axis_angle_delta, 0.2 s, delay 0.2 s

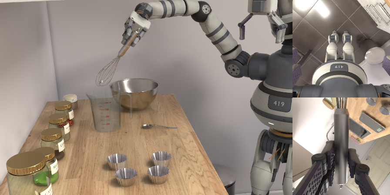R 551 -361 344, 83 44 -33, -55 59 -59, 19. L 281 -11 326, 0 0 -100, 0 -100 0, 120. Camera 1450 475 534, -72 -62 -31, -64 76 -4

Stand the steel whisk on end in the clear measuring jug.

right position: -0.2 -1.0 0.2; rotation: 0.77 -0.41 -0.49 3.2; gripper: 0.0
left position: 0.0 0.0 0.0; rotation: 0.74 -0.67 0.04 0.1
